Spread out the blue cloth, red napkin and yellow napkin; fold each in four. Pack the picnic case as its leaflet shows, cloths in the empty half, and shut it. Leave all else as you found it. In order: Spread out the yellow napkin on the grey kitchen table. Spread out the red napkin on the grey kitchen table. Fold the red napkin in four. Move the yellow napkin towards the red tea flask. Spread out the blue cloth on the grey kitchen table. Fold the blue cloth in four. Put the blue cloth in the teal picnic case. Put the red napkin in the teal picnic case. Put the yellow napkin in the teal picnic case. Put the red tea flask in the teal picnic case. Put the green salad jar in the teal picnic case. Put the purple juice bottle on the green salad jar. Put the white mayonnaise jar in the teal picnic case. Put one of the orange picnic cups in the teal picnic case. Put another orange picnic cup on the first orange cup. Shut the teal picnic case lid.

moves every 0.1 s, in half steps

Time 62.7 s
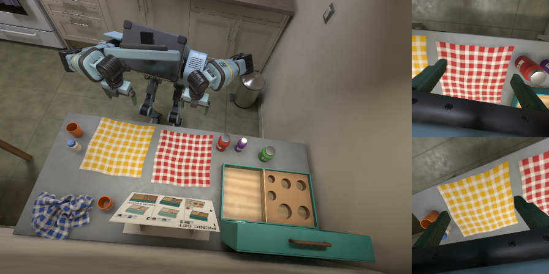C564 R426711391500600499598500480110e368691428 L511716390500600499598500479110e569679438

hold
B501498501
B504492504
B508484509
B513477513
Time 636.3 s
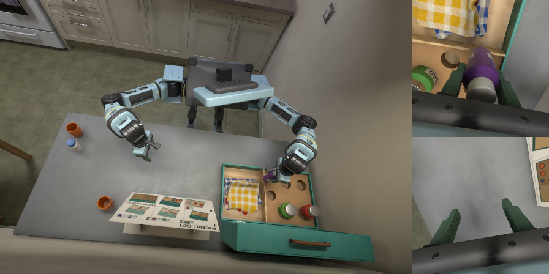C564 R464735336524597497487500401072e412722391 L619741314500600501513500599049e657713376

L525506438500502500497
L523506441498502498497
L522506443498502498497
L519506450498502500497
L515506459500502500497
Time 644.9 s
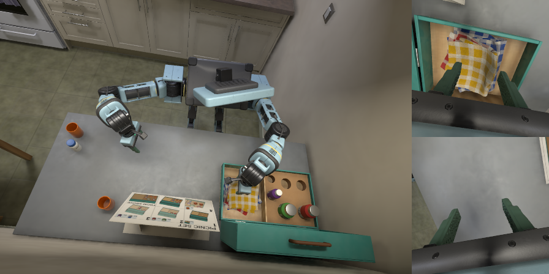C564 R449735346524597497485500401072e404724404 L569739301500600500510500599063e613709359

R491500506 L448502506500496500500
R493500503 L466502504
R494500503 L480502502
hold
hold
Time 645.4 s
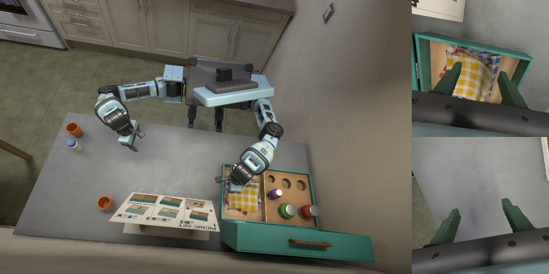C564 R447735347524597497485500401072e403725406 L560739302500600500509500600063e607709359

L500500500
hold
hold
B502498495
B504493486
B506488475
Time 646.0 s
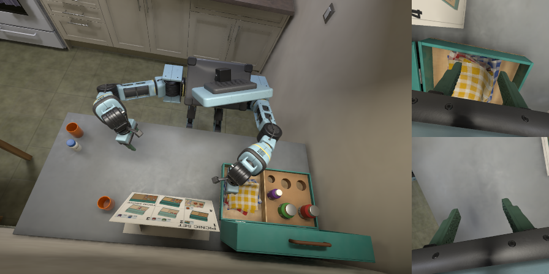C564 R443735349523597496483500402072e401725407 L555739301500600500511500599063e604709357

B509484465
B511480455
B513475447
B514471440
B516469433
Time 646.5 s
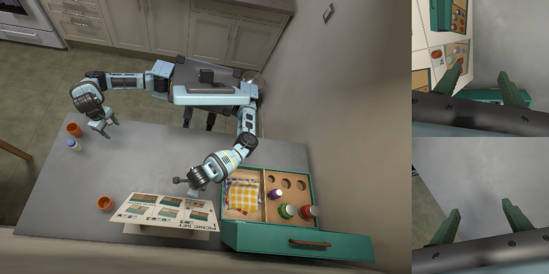C564 R410735364522597492464500407072e382725427 L511740295500600500530500595063e573709343

B517466427
B517464423
B518463421
B518462419
B518462419
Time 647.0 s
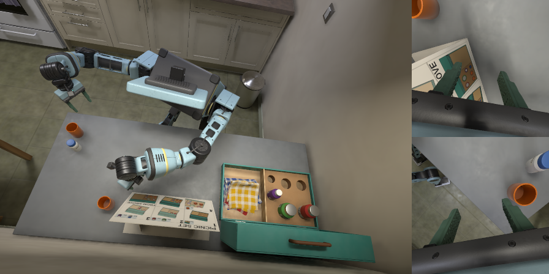C564 R367735398519597485439500421072e359725466 L443740304500600500556500583063e517709331

B518463420
B518464423
B517465426
B516468432
B515471438
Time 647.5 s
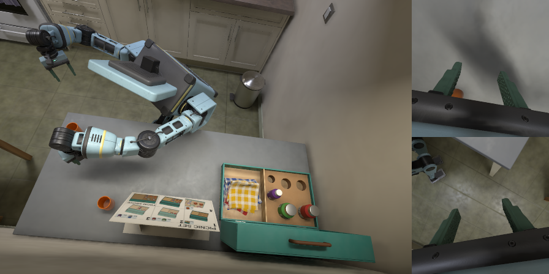C564 R337735441515597481420500441072e348725510 L385740329500600500577500564063e462709335

B513475445
B511479454
B509483463
B507488473
B504492483
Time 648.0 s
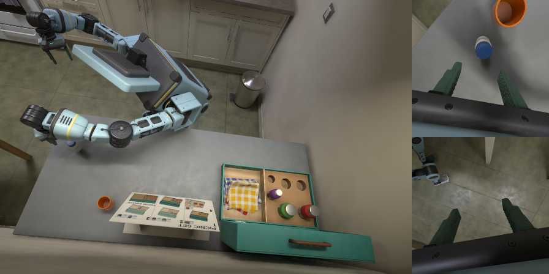C564 R326735466512597479412500453072e347725535 L357740349500600500585500553063e432709345

hold
hold
hold
hold
hold
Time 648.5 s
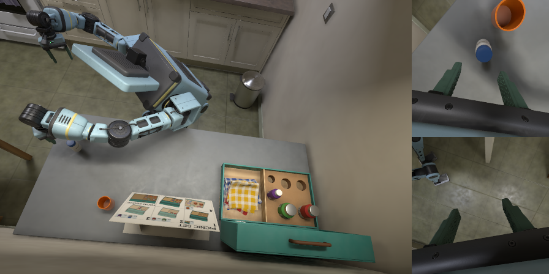C564 R326735467511597479412500453072e347725537 L357739349500600500585500552063e430709345

hold
hold
L502510502
L503522506500500500497
L504534509
L504540511500498500500
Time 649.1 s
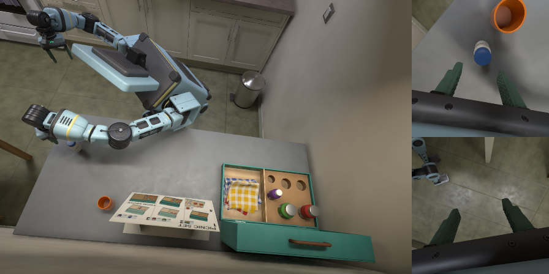C564 R326735467511597479412500453072e347725537 L357744350500600500585500552060e431711343

L504544509
L503546506500500500497
L502544502
L500544502
L500536500
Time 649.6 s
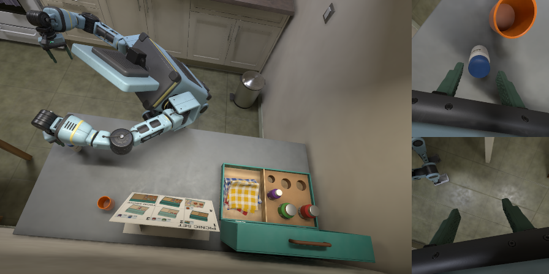C564 R326735467511597479412500453072e347725537 L358755352500600500585500553057e432717339

L500528500
L500514500
hold
L500500500
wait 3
L500500500500500500496
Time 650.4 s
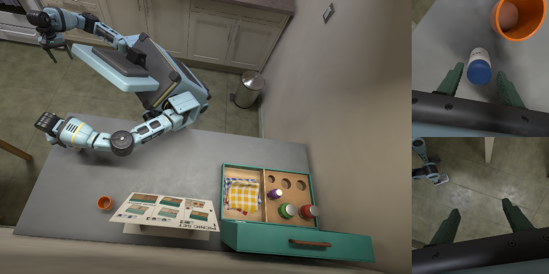C564 R326735467511597479412500453072e347725537 L358759352500600500585500553057e432719339

hold
L500500500500500500496
hold
L500500500500500500496
hold
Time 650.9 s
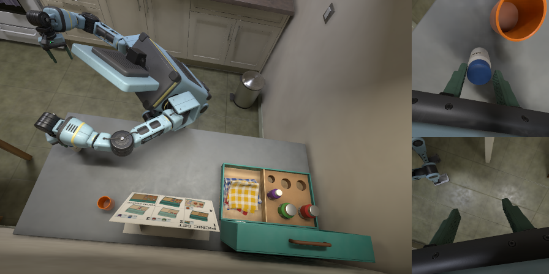C564 R326735467511597479412500453072e347725537 L358759352500600500585500553045e432719339

L500500500500500500496
hold
L500500500500500500496
hold
L500500500500500500496
hold
L500500500500500500496
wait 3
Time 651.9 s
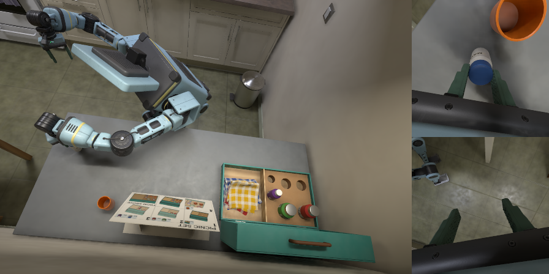C564 R326735467511597479412500453072e347725537 L358759352500600500585500553037e432719339

L500494500
L502486500
L504472497
L509460492
L515452485
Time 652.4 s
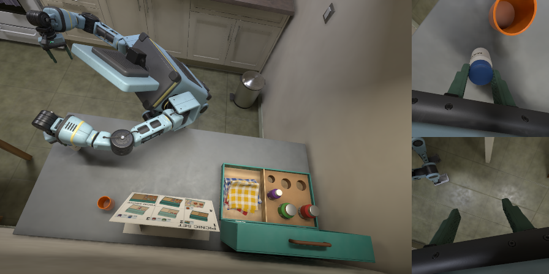C564 R326735467511597479412500453072e347725537 L359753351500600500585500553037e433717339

L524452477
L531452472
L537456469
L542460466e538466476
L546466465e546468473
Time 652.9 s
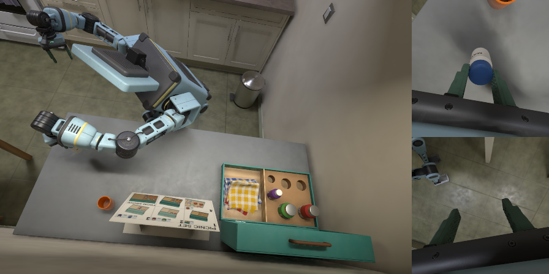C564 R326735467512597479412500453072e347725537 L368741342500600500585500553037e441710334

L550472464e547478471
L553480466
L557490467
L559492468
L561496468
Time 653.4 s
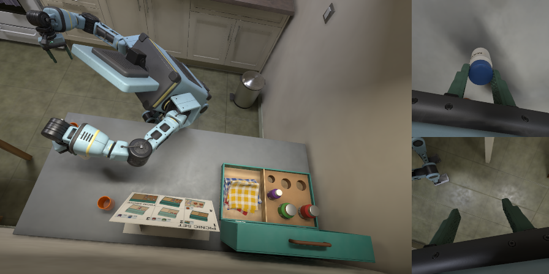C564 R326735467511597479412500453072e347725537 L383737333499600499585501553037e454708325

L561498470502502498500
L561498470
L561498468
L561498468
L561498470500502500500
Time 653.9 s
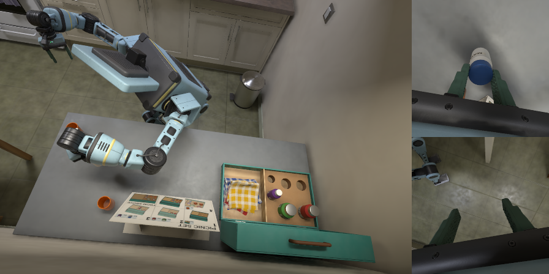C564 R326735467511597479412500453072e347725537 L400737325500600500586500552037e470710317

L560498470
L558498471
L552498474
L543498478e544498494
L528498485e530500496
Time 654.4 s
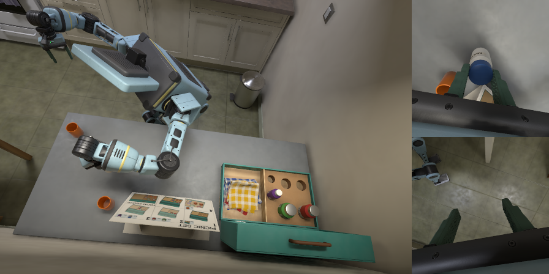C564 R326735467511597479412500453072e347725537 L413737318500600500586500551037e484712314

L517498491e514504497
Le508504499
hold
hold
hold
L500500500
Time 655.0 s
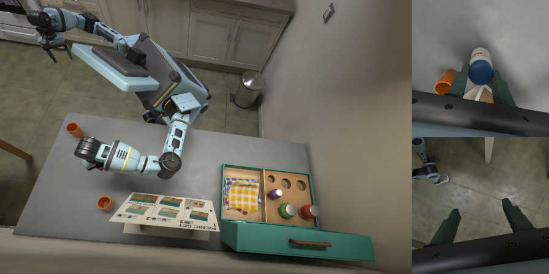C564 R326735467511597479412500453072e347725537 L415737317500600500586500551037e486712313

B498503505
B496507515
B493511526
B490516535
B487520544
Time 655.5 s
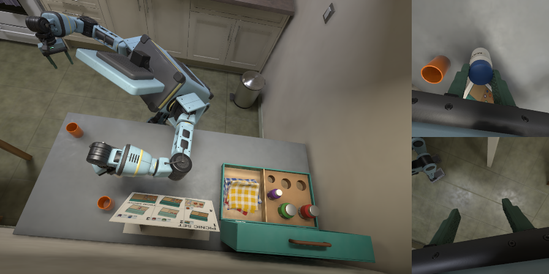C564 R330735455513597480415500447072e347725526 L429737312500600500582500557037e500712312

B484524553
B481527562
B479530568
B478532573
B477534577
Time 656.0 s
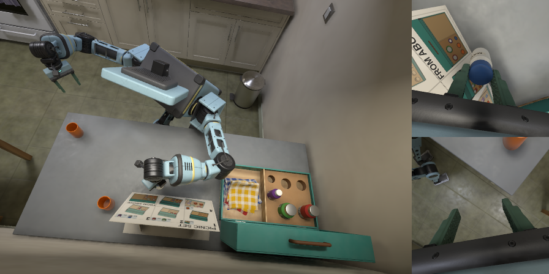C564 R353735417517597483429500429072e352725490 L482737300500600500567500574037e551712317

B476535580
B475535581
B475535581
B475535580
B476534577
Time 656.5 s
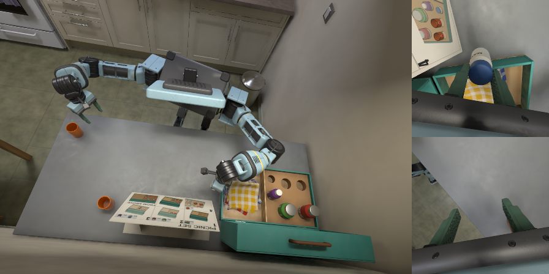C564 R393735376522597489454500411072e370725446 L551737303500600500542500591037e612712341

B478532572
B480529567
B482526560
B484523553
B487520544
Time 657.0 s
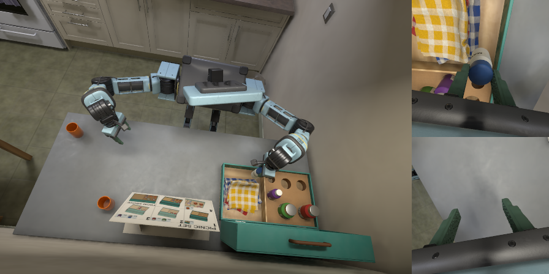C564 R433735354523597495476500403072e394725416 L604737321500600500519500598037e654712372

B490516535
B493511524
B496506514
hold
hold
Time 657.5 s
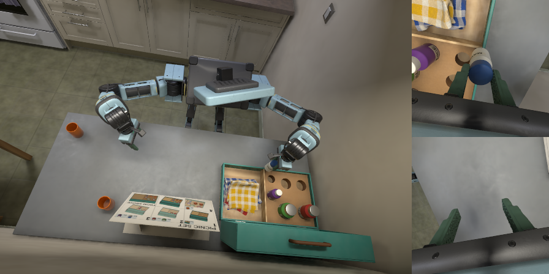C564 R447735349524597496484500401072e404725408 L620737330500600500511500599037e666712384

hold
hold
hold
L505500495
L510502486
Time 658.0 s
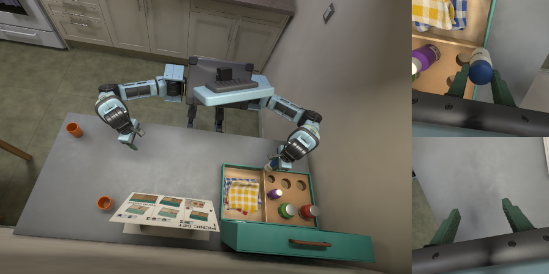C564 R447735349524597496484500401072e404725408 L620737329500600500511500599037e666712384

L516506479
L521508474
L523508469
L523508469
L521508472
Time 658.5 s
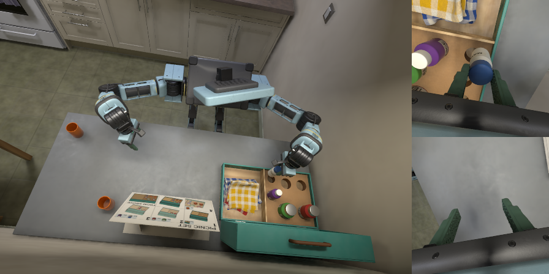C564 R447735349524597496484500401072e404725408 L626739322500600500511500599037e664713382

L520512476
L513522483
L506532491
L503528495
L502520498
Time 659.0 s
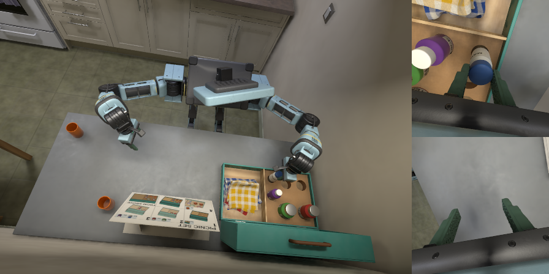C564 R447735349524597496484500401072e404725408 L629745318500600500511500599037e664716381

L500510500
hold
hold
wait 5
L498502500
L498504498
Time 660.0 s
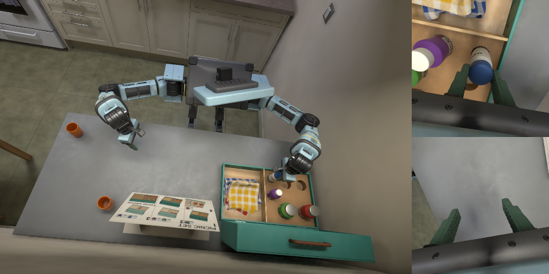C564 R447735349524597496484500401072e404725408 L628747318500600500511500599037e665717381

L498506498
L498506500
L500506500
L500506500
L500508500
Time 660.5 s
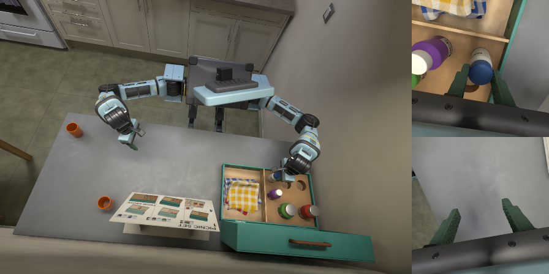C564 R447735349524597496484500401072e404725408 L628748318500600500511500599037e665718381

L500506500
L500504500
hold
hold
hold
L500504500
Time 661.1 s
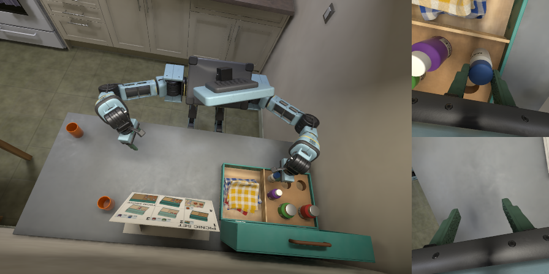C564 R447735349524597496484500401072e404725408 L628749318500600500511500599037e665718381

L500510500
L500514500
L500512502
L500512502
L500512500
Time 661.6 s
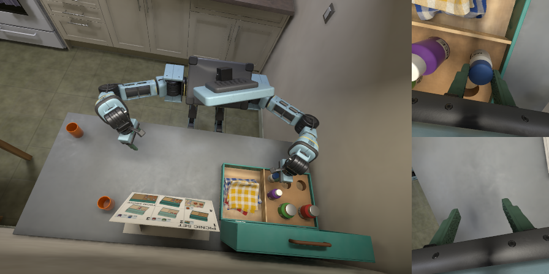C564 R447735349524597496484500401072e404725408 L628753318500600500511500599037e666720382

L500512500
L500512500
L500514500
L500512500
L500506500
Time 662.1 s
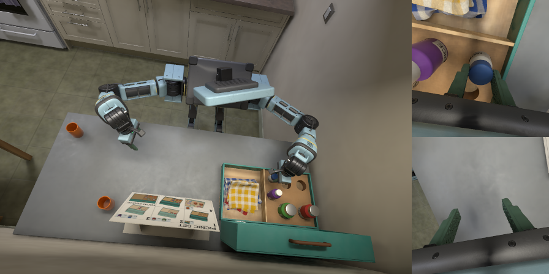C564 R447735349524597496484500401072e404725408 L628756318500600500511500599037e666721382

hold
L500500500
hold
L500500500500500500515
hold
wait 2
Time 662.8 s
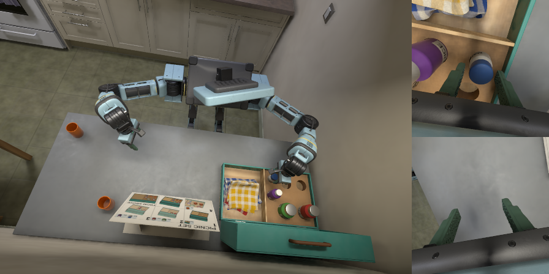C564 R447735349524597496484500401072e404725408 L628756318500600500511500599052e666721382

hold
hold
L500494500
L500486500
L498474500
L494464503500500500503e494480499
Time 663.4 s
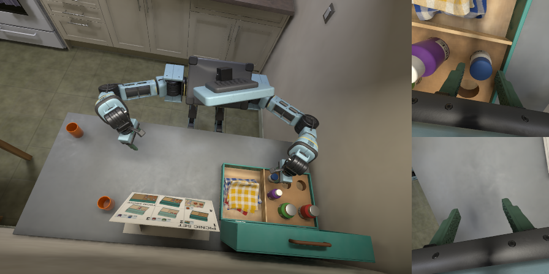C564 R447735349524597496484500401072e404725408 L628752318500600500511500599052e666720382

L485458505e492474500
L471456506500500500504
L452468505
L436482504500500500504
L427494504500498500500
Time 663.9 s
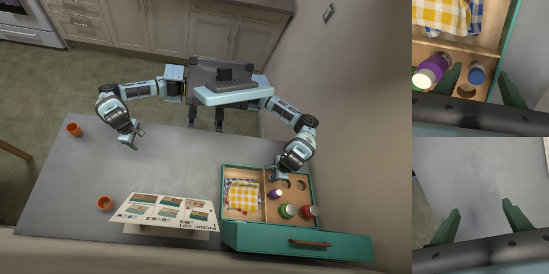C564 R447735349524597496484500401072e404725408 L616744320500600500511500599063e661715379

L425496502500498500503
L425498500
L423500500500498500504
L423500500
L424500498e454488474
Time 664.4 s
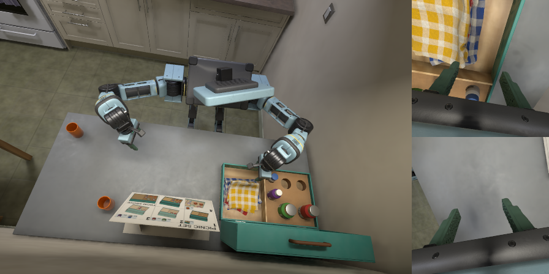C564 R447735349524597496484500401072e404725408 L596744320500600500509500600070e651713371

L424500496e450486475
L424502494500500500505
L423502492
L425502490
L425502490
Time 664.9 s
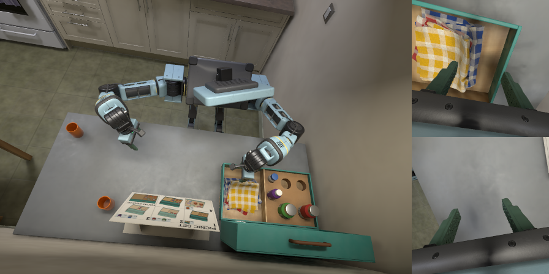C564 R447735349524597496484500401072e404725408 L575744318501600500509500600075e636711364

L425504490498500502505
L425502490
L425502490
L423502490
L425504492500502500504
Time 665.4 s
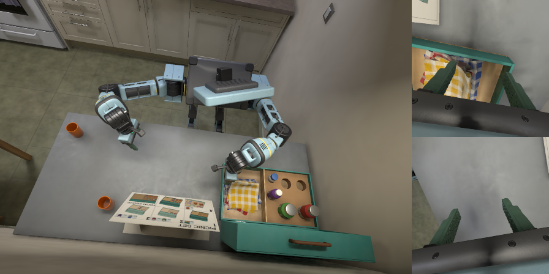C564 R447735349524597496484500401072e404725408 L555745316500600500509500600084e618710359

L427502491
L433502490
L444502492
L454502494
L469500496
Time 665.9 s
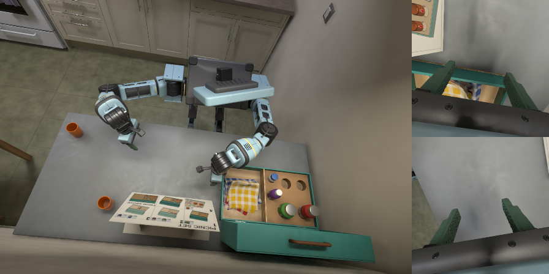C564 R447735349524597496484500401072e404725408 L540746314500600500510500600084e600710359

L481500497
hold
hold
hold
L500500500 B501499497
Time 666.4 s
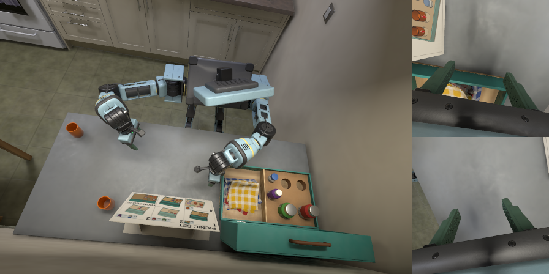C564 R447735349524597496484500401072e404725408 L538746314500600500510500600084e597710359

B503495491
B505491481
B508486470
B510481460
B512476451
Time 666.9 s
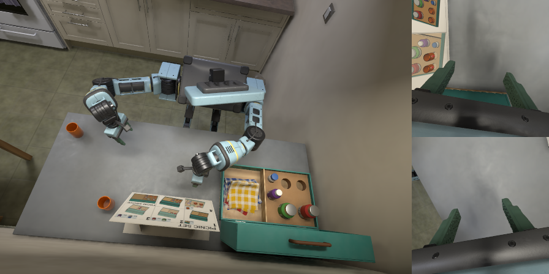C564 R429735356523597494474500403072e394725417 L516746311500600500520500598084e583710352

B514472443
B516469436
B517467430
B518464425
B518462421
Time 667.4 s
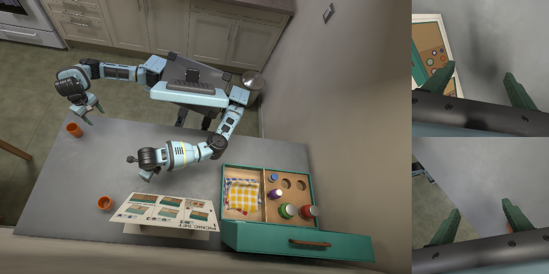C564 R387735381521597488450500413072e370725447 L460746316500600500544500590084e537710338

B519461419
B519461419
B519461420
B518462421
B518464424
